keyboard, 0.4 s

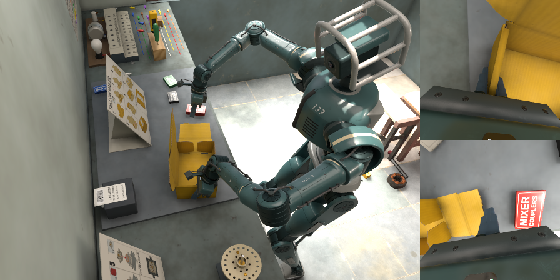R -61 1078 1134, -22 96 -20, -4 19 98, 0. L -40 1114 722, -42 91 -2, -5 -1 100, 10. Base. Camera 1148, 1 74 67, 100 -2 0

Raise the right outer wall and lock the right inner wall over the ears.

R> f10 w2 i1 L> x1
